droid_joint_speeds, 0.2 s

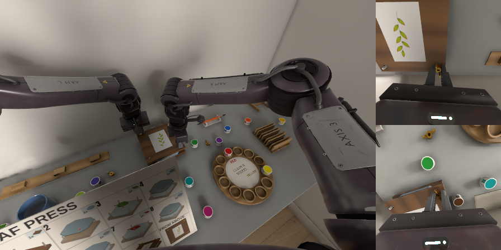R joints 101 5 -113 78 -70 15 63, 510 9 71, 0 0 -100, -98 -18 0, 13. L joints 110 28 -129 86 -60 10 -14, 582 199 74, 15 5 -99, -33 95 0, 13. Torso joints 691. Base. Camera 137 -3 601, 67 -4 -74, -6 -100 0

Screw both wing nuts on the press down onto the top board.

[-0.01, 0.00, 0.02, -0.05, -0.04, 0.04, 2.20, 1.00, 0.21, 0.00, -0.38, -0.04, 0.45, 0.54, -2.20, 0.99, -0.009, 0.000, 0.000, 0.00]
